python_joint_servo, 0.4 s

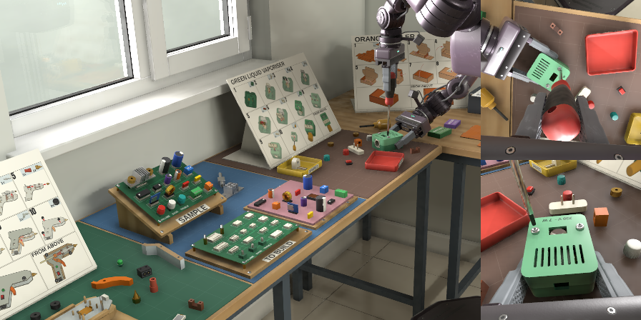R joints 61 46 -121 84 13 25 -125, 454 -67 758, 20 87 -45, 97 -23 -1, 66. L joints 129 -6 -135 100 -36 30 -148, 435 -31 954, 0 0 -100, -27 96 0, 33. Torso joints 743. Base. Camera -827 1508 1478, 75 -56 -36, -62 -78 -6
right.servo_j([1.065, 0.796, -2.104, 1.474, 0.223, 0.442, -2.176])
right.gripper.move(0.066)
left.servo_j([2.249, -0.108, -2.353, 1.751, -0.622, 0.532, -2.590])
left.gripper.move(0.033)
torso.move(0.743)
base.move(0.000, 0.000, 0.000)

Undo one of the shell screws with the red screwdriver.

right.servo_j([1.064, 0.795, -2.103, 1.471, 0.222, 0.444, -2.174])
right.gripper.move(0.056)
left.servo_j([2.217, -0.115, -2.359, 1.732, -0.620, 0.521, -2.571])
left.gripper.move(0.023)
